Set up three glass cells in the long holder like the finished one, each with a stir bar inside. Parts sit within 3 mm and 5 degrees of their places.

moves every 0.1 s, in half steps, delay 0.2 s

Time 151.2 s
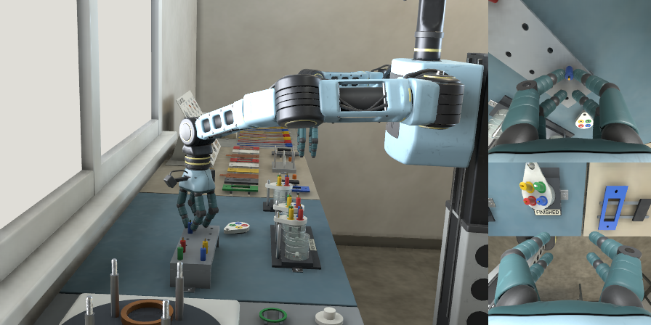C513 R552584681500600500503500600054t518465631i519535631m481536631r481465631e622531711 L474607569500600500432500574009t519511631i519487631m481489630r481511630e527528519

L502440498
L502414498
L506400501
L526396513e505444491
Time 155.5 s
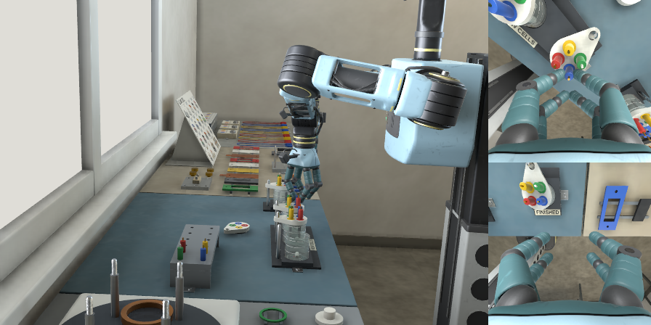C513 R552584681500600500503500600054t518465631i519535631m481536631r481465631e622530711 L542602616501600498432503574010t519512631i519486631m481492629r481507629e531516548

Li500498500m500496501r500505501
Lm500496501r500505501
Lm500496502
Lm500496501r500504501
Lm500497501
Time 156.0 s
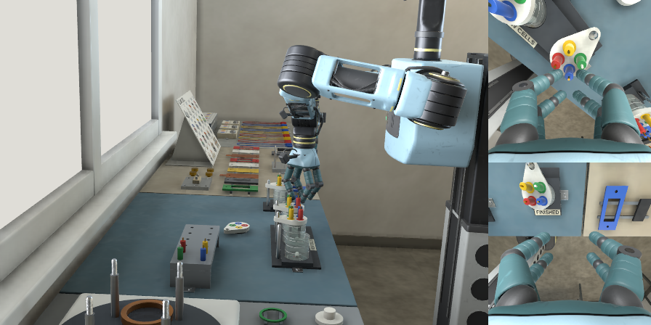C513 R552584681500600500503500600054t518465631i519535631m481536631r481465631e622530711 L542602616501600498432503574018t519517632i519483631m481486630r481514630e531516548

Lr500502501
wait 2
L502472498
L498446496t500505499i500495499m500494500r500505500
L473424493500498500500t500517499i500483499m500482500r500517500
L442426488500496500500t500521500i500479500m500478500r500521500
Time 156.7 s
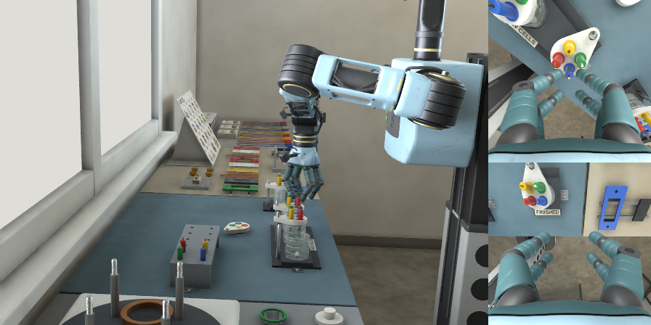C513 R552584681500600500503500600054t518465631i519535631m481536631r481465631e622530711 L542600616502600498432503574018t519517632i519483631m481484631r481517631e531515548

L404456484500494500500t500517500
L377498480502494502500
L365538480502494502500
L365562480502492502500
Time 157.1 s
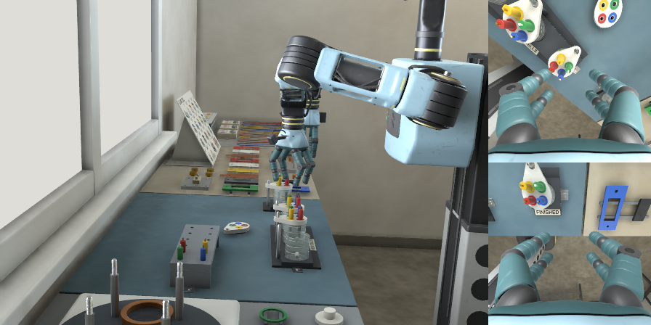C513 R552584681500600500503500600054t518465631i519535631m481536631r481465631e622530711 L531589614502600498431502572057t519537631i519464631m481464631r481536631e530511543

L375582481502492504500
L391594481
L424594486502496504500
L455582491502496504500
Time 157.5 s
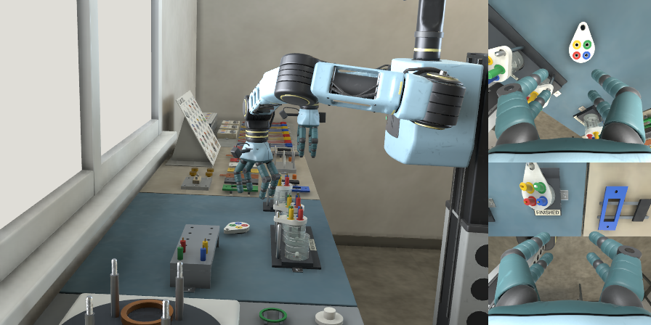C513 R552584681500600500503500600054t518465631i519535631m481536631r481465631e622531711 L510598612502600499428502569061t519539631i519462631m481461631r481538631e528519541

L481556496
L496528496500498504500
hold
hold
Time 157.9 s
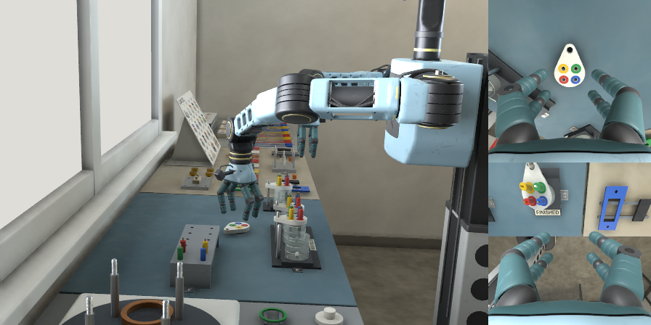C513 R552584681500600500503500600054t518465631i519535631m481536631r481465631e622531711 L500613610501600500426501567061t519539631i519461631m481461631r481538631e529530545

hold
hold
hold
L502520498
L502540498
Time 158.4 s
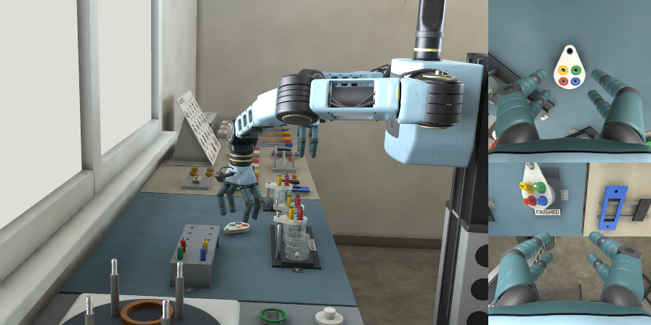C513 R552584681500600500503500600054t518465631i519535631m481536631r481465631e622531711 L500614610500600500426500567061t519539631i519461631m481461631r481538631e529530545

L502550498
L502542498t500494500i500506500m500506500r500494500
L502524498t500488500i500512500m500512500r500488500
L502510498t500488500m500512500r500488500
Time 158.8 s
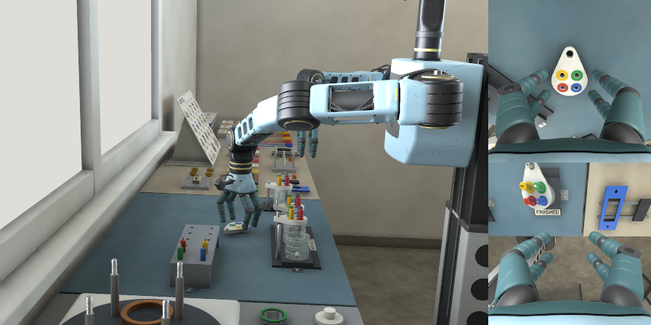C513 R552584681500600500503500600054t518465631i519535631m481536631r481465631e622531711 L500620610500600500426500567061t519539631i519461631m481461631r481538631e530533546

Lt500498500i500504500m500504500r500496500
Lt500495499i500510498m500509498r500491498
Lt500490497i500518495m500517496r500484496
L502494498500502500500t500487497i500520495m500520495r500481495
L503470494500508500500i500519495r500481495
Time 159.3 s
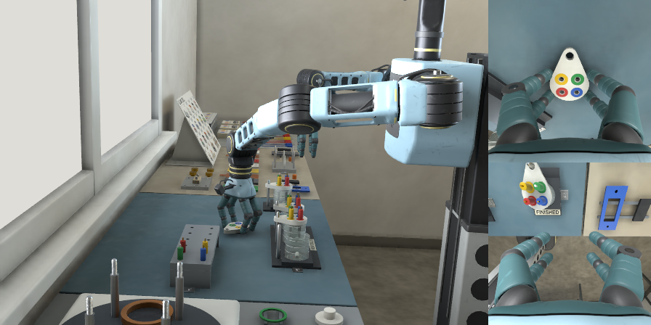C513 R552584681500600500503500600054t518465631i519535631m481536631r481465631e622531711 L500622610500600500426500567045t519530631i519469631m481470631r481530631e530535547

L511440485500516498500
L526412461498528498500e480430446
L545396433496538496500e482414421
L561396409496546496500e488408401
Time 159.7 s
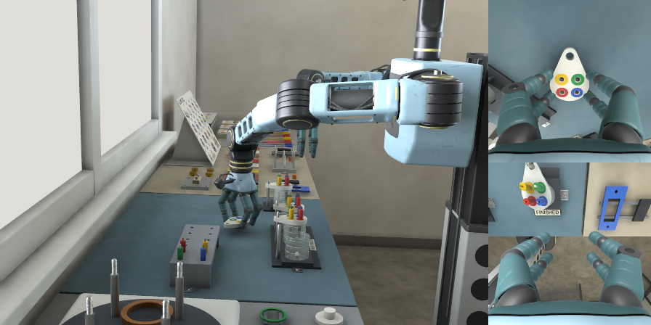C513 R552584681500600500503500600054t518465631i519535631m481536631r481465631e622531711 L500616609500600500430500571043t519529631i519470631m481471631r481529631e529533545

L572404394495550494500
L579416387493552495500
L582426383493552495500
L584436379492552497500
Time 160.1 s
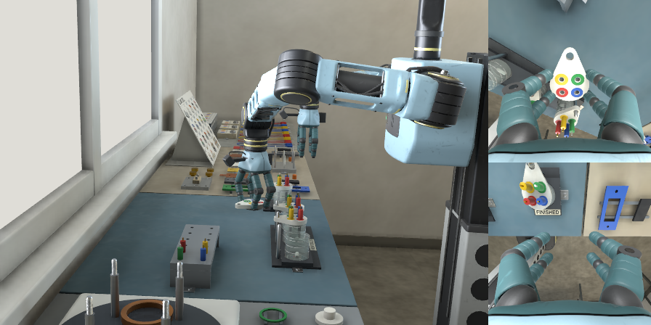C513 R552584681500600500503500600054t518465631i519535631m481536631r481465631e622530711 L510599594501600498452502587043t519529631i519470631m481471631r481529631e527517529

L586450377492550497500
L584482377492550497500
L579516385492548497500
L558546416494542497500
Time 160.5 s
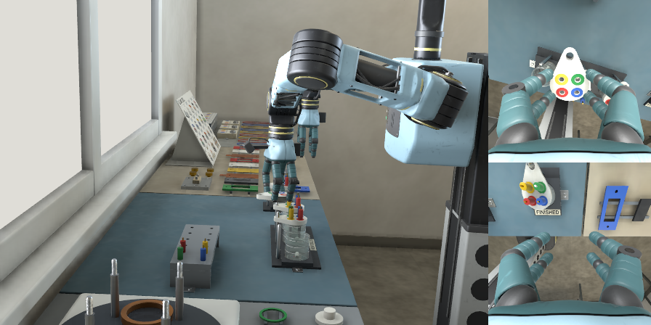C513 R552584681500600500503500600054t518465631i519535631m481536631r481465631e622530711 L524589573500600494480506598043t519529631i519470631m481471631r481529631e531508508

L535560450494532497500
L516552478496520496500e494516503
L507534493
hold
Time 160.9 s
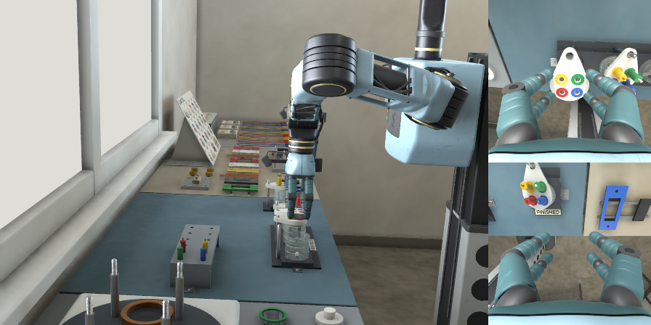C513 R552584681500600500503500600054t518465631i519535631m481536631r481465631e622530711 L533597560499600490503510599043t519529631i519470631m481471631r481529631e536510496

L504504500
hold
L502500498
hold
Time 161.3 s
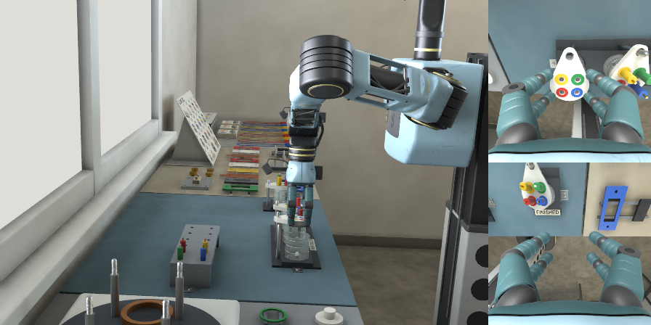C513 R552584681500600500503500600054t518465631i519535631m481536631r481465631e622530711 L534600560500599490506510599043t519529631i519470631m481471631r481529631e535511497

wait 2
L502502498500502502500
L504504496
L504512496
L504518498
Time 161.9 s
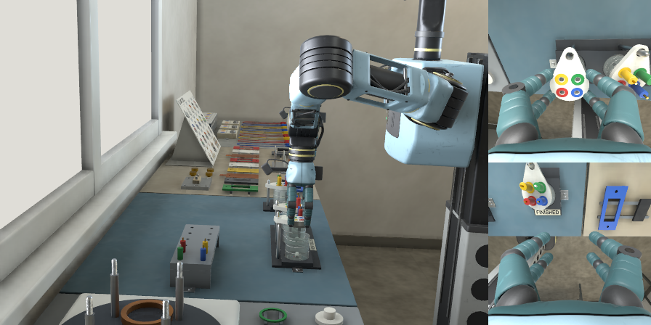C513 R552584681500600500503500600054t518465631i519535631m481536631r481465631e622530711 L534600560499599490507510599043t519529631i519470631m481471631r481529631e535511497

L502522498
L502524498
L502520498
L500514500
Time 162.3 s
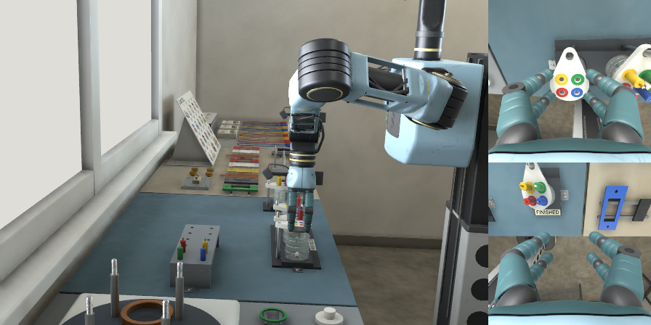C513 R552584681500600500503500600054t518465631i519535631m481536631r481465631e622530711 L534603559499599490507510599043t519529631i519470631m481471631r481529631e534512498

L502506502500494500500
L502502504502488500500
L502502502506488501500
L502504500512494501500
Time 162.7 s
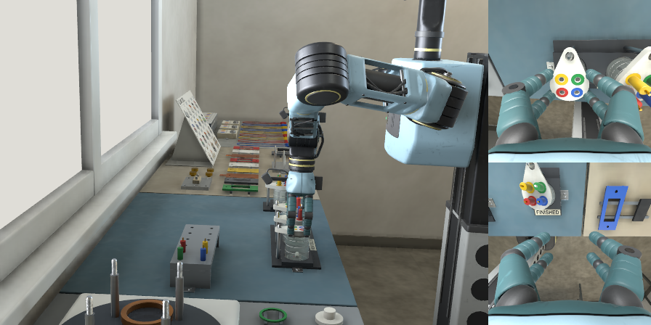C513 R552584681500600500503500600054t518465631i519535631m481536631r481465631e622530711 L534606560499599489505511599043t519529631i519470631m481471631r481529631e533514499

L502506496516502500500
L501506494516506500500
L501506494512506501500
L500506496
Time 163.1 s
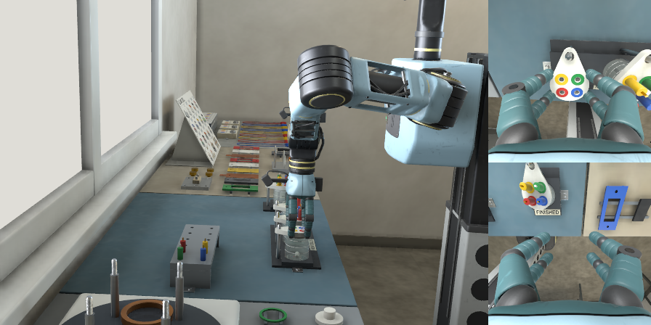C513 R552584681500600500503500600054t518465631i519535631m481536631r481465631e622530711 L534607560499600496502504600043t519529631i519470631m481471631r481529631e535515496

hold
hold
hold
hold
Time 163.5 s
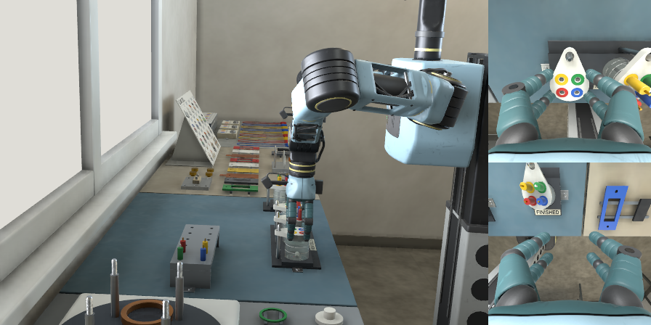C513 R552584681500600500503500600054t518465631i519535631m481536631r481465631e622530711 L534607560499600500504500600043t519529631i519470631m481471631r481529631e536516492

Lt500494499i500510498m500509498r500491498
Lt500499500i500499500m500499500r500499500
L502502498500500500500t500502500i500498500m500498500r500502500
Lt500504500i500496500m500496500r500504500
Lt500505500i500496500m500496500r500505500
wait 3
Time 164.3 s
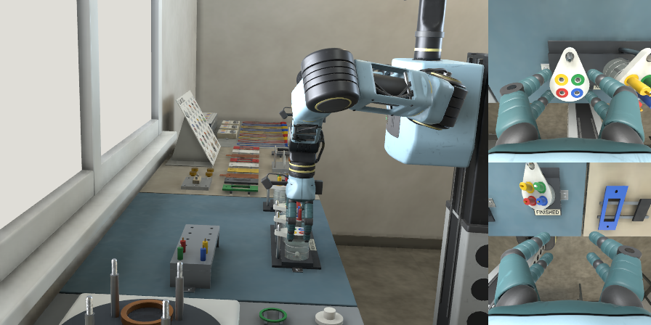C513 R552584681500600500503500600054t518465631i519535631m481536631r481465631e622530711 L534608560499600500504500600049t519532631i519467631m481468631r481532631e536516492

L498482498500496500500
L492454497500490500500
L460436486500472500500t500488500i500512500m500512500r500488500
L417436470500450500500
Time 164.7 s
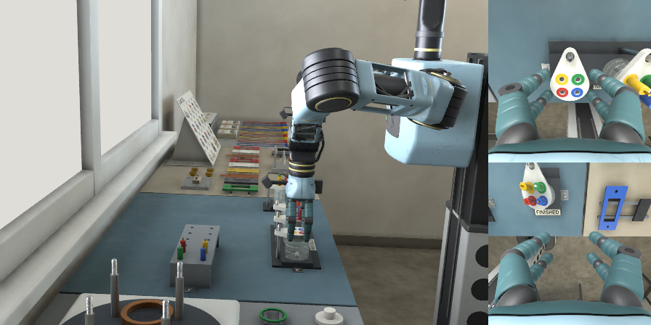C513 R552584681500600500503500600054t518465631i519535631m481536631r481465631e622530711 L533606560499600500503500600055t519535631i519465631m481465631r481535631e536516492

L375450459500430500500t500488500i500512500m500512500r500488500e518484478
L350466451500422500500t500495500i500505500m500505500r500495500e507494491
L342478450500420500500t500496499i500507498m500506498r500493498e493500511
L340488450500418500500t500496500i500505500m500504500r500496500e484508522
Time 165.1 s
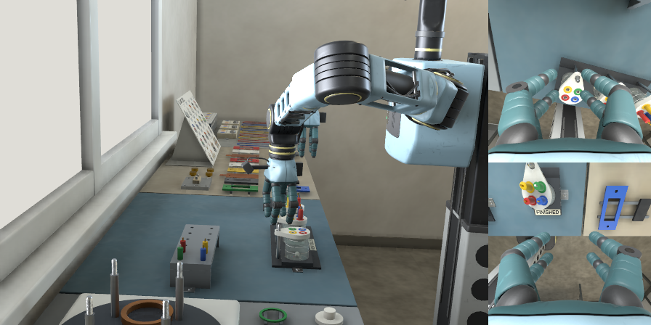C513 R552584681500600500503500600054t518465631i519535631m481536631r481465631e622530711 L518596555500600500473500596032t519523631i519476631m481476631r481524631e540512487

L340496448500418500500i500505500m500504500r500496500e474514537
L340506448500418502500m500503501
L359520454498426502500t500496499i500506498m500506498r500494498
L390536465498436504500t499500500i500501500m500499500r500500501
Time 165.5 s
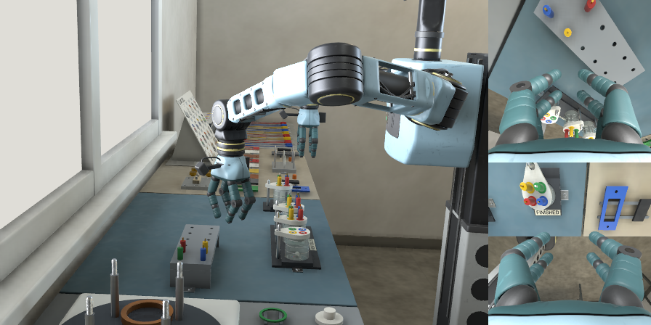C513 R552584681500600500503500600054t518465631i519535631m481536631r481465631e622531711 L490594546501600501431501572022t519519631i519481631m481481631r481519631e538513490

L429538477498456504500t500496499i500507498m500506498r500493498
L465526488498476504500t500502501i500498501m500498501r500502501
Lt500497499i500504499m500504499r500496499
Lt500502501i500496501m500498501r500503501
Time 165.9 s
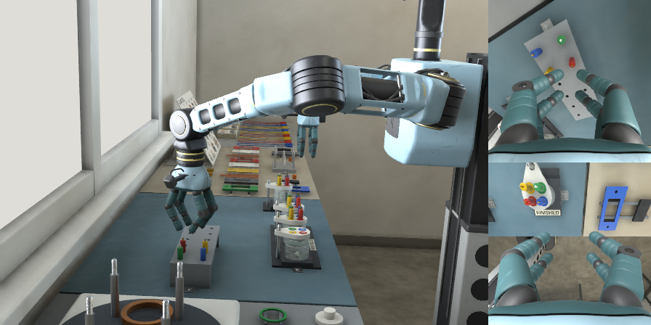C513 R551584681500600500503500600054t518465631i519535631m481536631r481465631e622531711 L472599541501600501410501544015t519517630i519485630m481484630r481516630e532519499

Li500497501m500498501
hold
hold
hold
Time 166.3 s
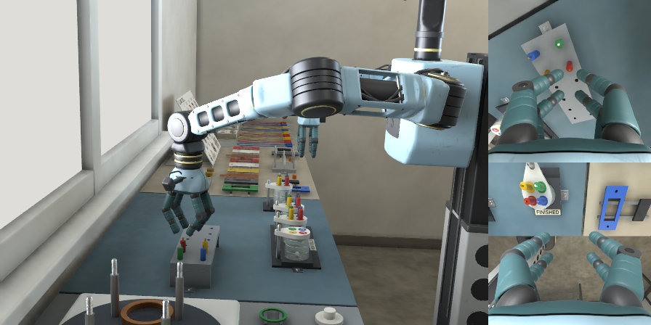C513 R552584681500600500503500600054t518465631i519535631m481536631r481465631e622531711 L471600540500600500409500542019t519518631i519483631m481483631r481517631e532520500

L502518498
L502534498
L502542498
L502534500t500495500i500505500m500504500r500496500
L502520500
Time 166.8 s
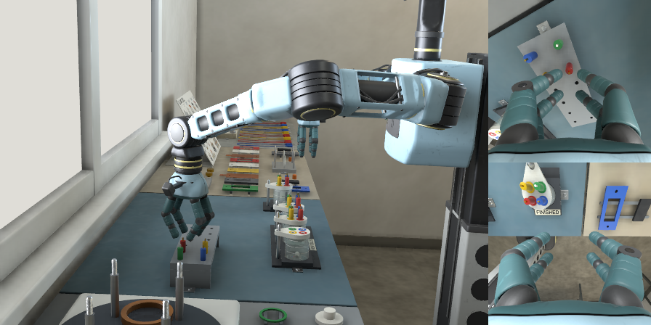C513 R552584681500600500503500600054t518465631i519535631m481536631r481465631e622531711 L471604540500600500409500542020t519518631i519482631m481482631r481518631e531521501

Lt500495500m500504500r500496500
Lt500495500i500505500m500504500r500496500
Lm500504500r500496500
Lt500497499i500504499m500503499r500497499
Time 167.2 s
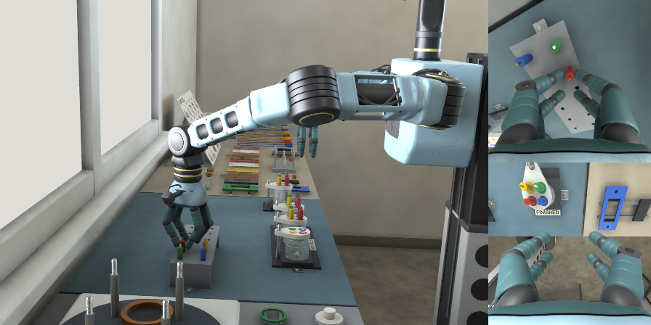C513 R552584681500600500503500600054t518465631i519535631m481536631r481465631e622531711 L471607540500600500409500542011t519513631i519486631m481486631r481514631e531523502

Lt500495497i500508496m500506497r500494497
hold
L502494498t500494498i500510496m500506498r500494498
L502472498
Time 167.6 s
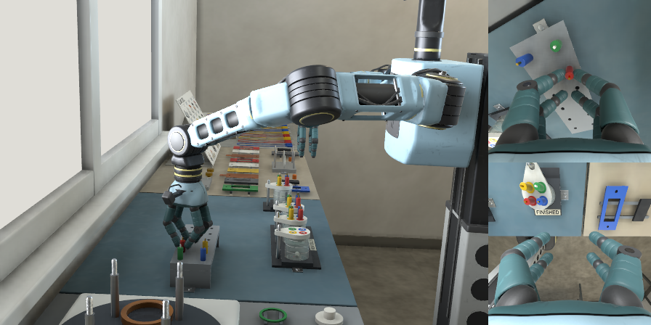C513 R552584681500600500503500600054t518465631i519535631m481536631r481465631e622531711 L471607540500600500409500542008t519512631i519488631m481491629r481509629e531523502

L502444498
L504416500t500494498
L512402503
L545400511e523444469
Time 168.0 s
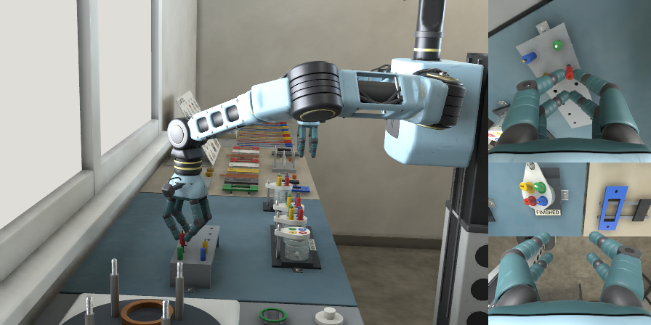C513 R552584681500600500503500600054t518465631i519535631m481536631r481465631e622531711 L471602540499600500409500542008t519511631i519488631m481493629r481507629e531521501

L583408522e532440459
L620432534e539444452
L641454540
L651478543
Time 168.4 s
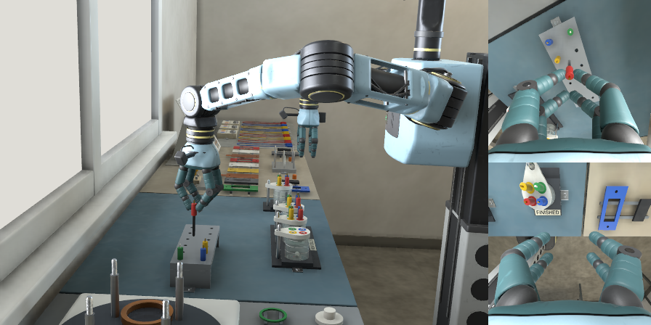C513 R552584681500600500503500600054t518465631i519535631m481536631r481465631e622530711 L479585543499600500409499542008t519511631i519488631m481493629r481507629e535512495

L653490545
L653498545
L655504544
L655512544e504486502
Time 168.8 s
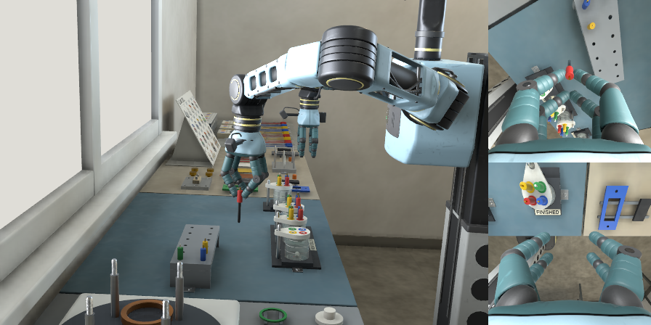C513 R552584681500600500503500600054t518465631i519535631m481536631r481465631e622530711 L504581551498600500409498542008t519511631i519488631m481493629r481507629e542506487

L649522543e494486517
L622534536e485492526
L589542525e480500524
L552534513
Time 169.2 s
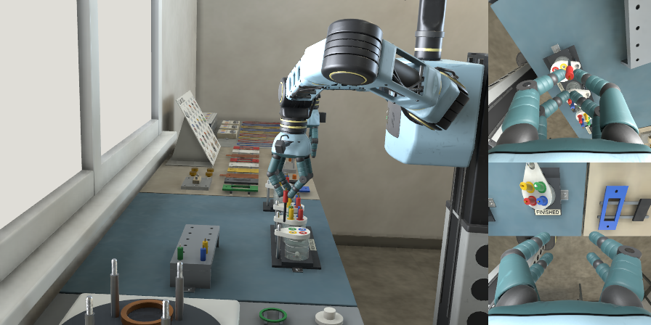C513 R552584681500600500503500600054t518465631i519535631m481536631r481465631e622530711 L530583558498600499409499542008t519511631i519488631m481493629r481507629e544504487

hold
L510506501502500498500
hold
hold
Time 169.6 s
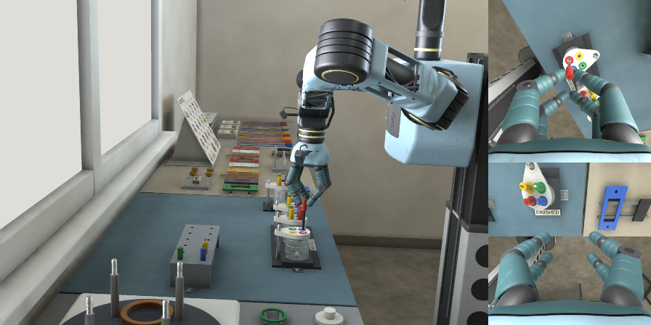C513 R552584681500600500503500600054t518465631i519535631m481536631r481465631e622530711 L538588561499600500409500542008t519511631i519488631m481493629r481507629e541504491

hold
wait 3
L500510498500500502500
L500522498
L500536498
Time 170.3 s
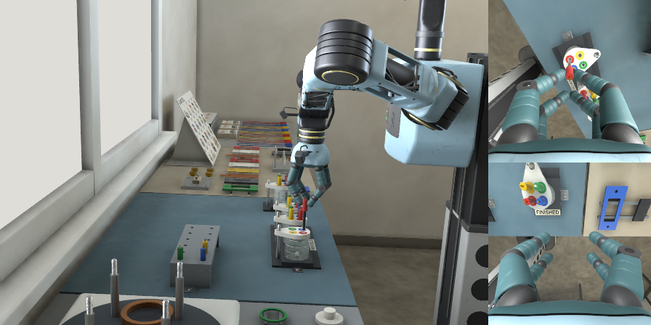C513 R552584681500600500503500600054t518465631i519535631m481536631r481465631e622530711 L539588561500600500409500542008t519511631i519488631m481493629r481507629e541504490

L502546498500500502500
L504552498
L504552498
L502540500
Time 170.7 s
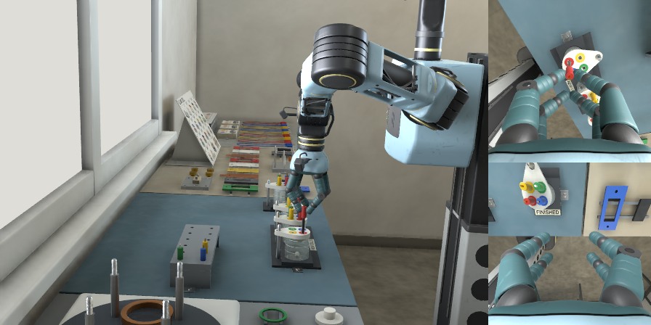C513 R552584681500600500503500600054t518465631i519535631m481536631r481465631e622530711 L538594561499600500409499542008t519511631i519488631m481493629r481507629e539506492

L502526498t500495498i500507497
Lt500498500i500502500m500501500r500499500
L502504498t500501500i500499500m500499500r500501500
Lt500503500i500497500m500497500r500503500
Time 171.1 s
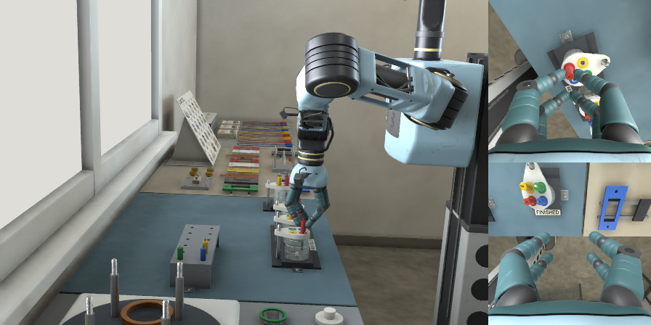C513 R552584681500600500503500600054t518465631i519535631m481536631r481465631e622530711 L538601561499600500409499542008t519511631i519488631m481493629r481507629e537510494

Lt500505500i500496500m500495500r500505500
hold
Lt500503500i500498500m500495501r500504501
Lm500495501r500504501
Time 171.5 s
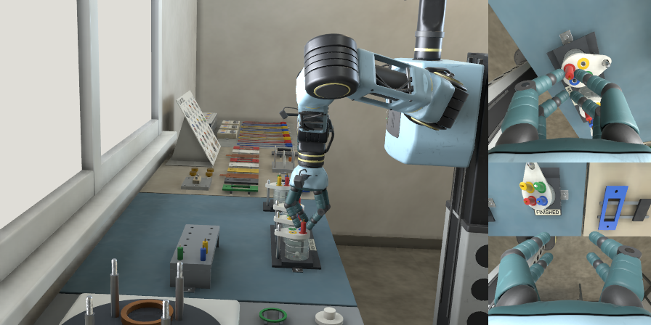C513 R552584681500600500503500600054t518465631i519535631m481536631r481465631e622530711 L538602561498600500409499542013t519514631i519485631m481491629r481509629e537510494

Lr500504502
Lm500497501r500504501
Lm500498501r500503501
Lm500498501
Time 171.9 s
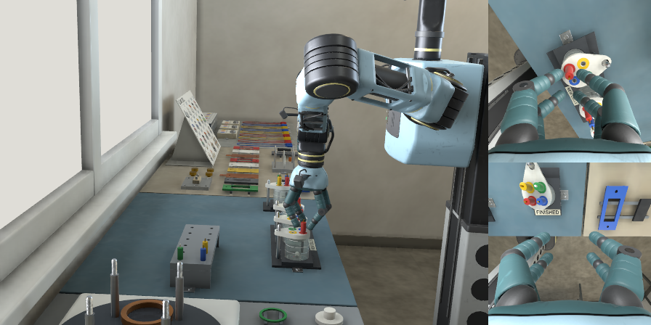C513 R552584681500600500503500600054t518465631i519535631m481536631r481465631e622530711 L538602561498600500409499542018t519517631i519483631m481486630r481514630e537510494

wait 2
L502468498500498500500
L493440495500496500500t500501500i500499500m500499500r500502500e520468482
L454424479500486500500
L409432459500474500500m500499500
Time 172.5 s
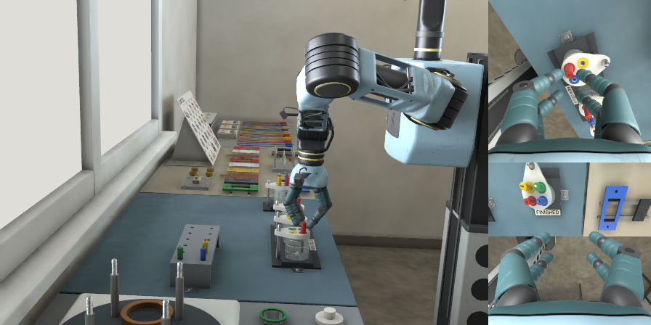C513 R552584681500600500503500600054t518465631i519535631m481536631r481465631e622530711 L538599561498600500409499542018t519517631i519483631m481483631r481516631e537510494

L369454443500466498500
L350472433500462498500
L342488430500462500500
L342496428500460500500e492512505
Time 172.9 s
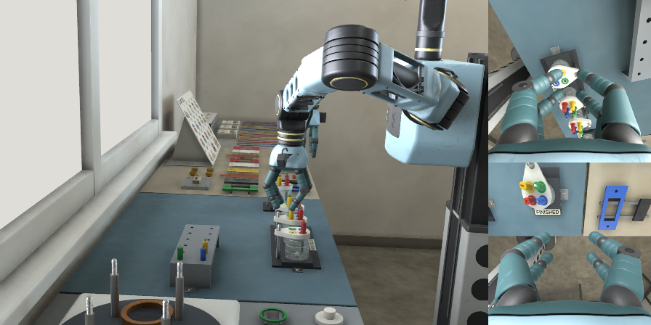C513 R552584681500600500503500600054t518465631i519535631m481536631r481465631e622530711 L523589554499600500404499528020t519518631i519482631m481482631r481518631e543506486

L342504430498460502500e480512520
L342510430498460502500e469516535
L344524430498462502500
L352540433500462502500
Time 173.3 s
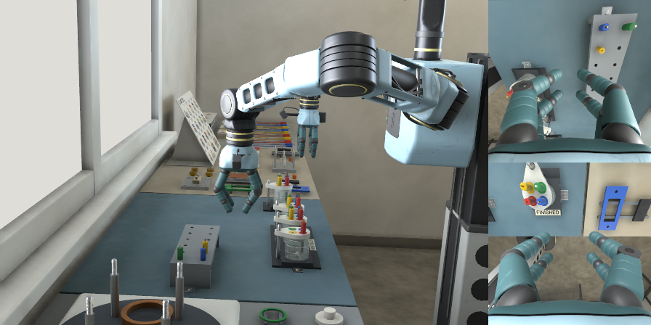C513 R552584681500600500503500600054t518465631i519535631m481536631r481465631e622530711 L495588542501600500400501505020t519518631i519482631m481482631r481518631e542509486

L384558448498466502500
L422568464498472504500
L460552482
hold
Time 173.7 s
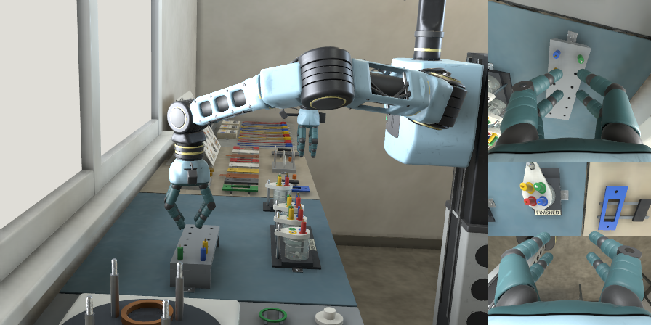C513 R551584681500600500503500600054t518465631i519535631m481536631r481465631e622530711 L473594533502600501401502485020t519518631i519482631m481482631r481518631e535515495

hold
L502502500
hold
hold
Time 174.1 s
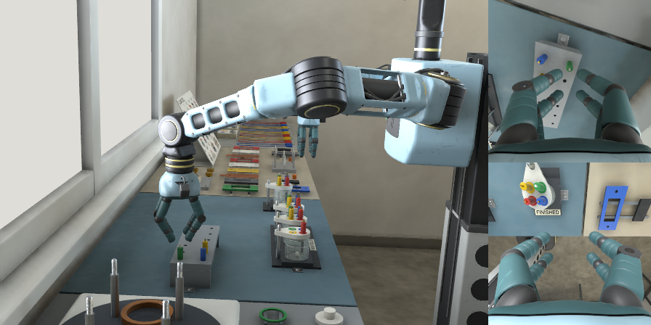C513 R552584681500600500503500600054t518465631i519535631m481536631r481465631e622530711 L468600531500600500402500478020t519518631i519482631m481482631r481518631e533520498

hold
hold
hold
L502516498
L502532498
